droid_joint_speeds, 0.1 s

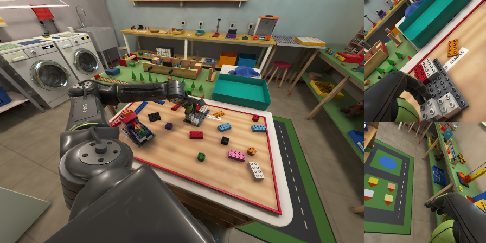R joints -9 83 53 111 87 -98 15, 355 -467 254, 0 0 -100, 100 0 0, 96, tips 15 -12 123, 21 106 124, 4 106 125, -13 107 122, -28 104 102. L joints 65 81 -68 123 52 -69 62, 447 361 56, 2 0 -100, -97 -24 -2, 26, tips 15 -24 124, 25 -64 125, 6 -65 125, -10 -43 56, -22 -42 51. Torso joints 315. Base. Head 44 45. Camera 76 54 486, 50 50 -71, 70 -71 0

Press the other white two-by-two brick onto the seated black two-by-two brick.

[0.00, -0.02, 0.00, -0.01, -0.01, -0.01, -0.02, 0.00, 0.000, 0.000, 0.000, 0.000, 0.000, 0.000, 0.000, 0.000, 0.000, 0.000, 0.000, 0.000, 0.000, 0.000, 0.000, 0.04, -0.01, 0.04, 0.01, 0.05, -0.07, -0.02, 0.69, 0.001, 0.022, -0.003, -0.001, -0.023, -0.003, 0.002, -0.027, 0.002, 0.000, 0.000, 0.000, 0.000, 0.000, 0.000, 0.001, 0.000, 0.000, 0.00, 0.00, 0.00]
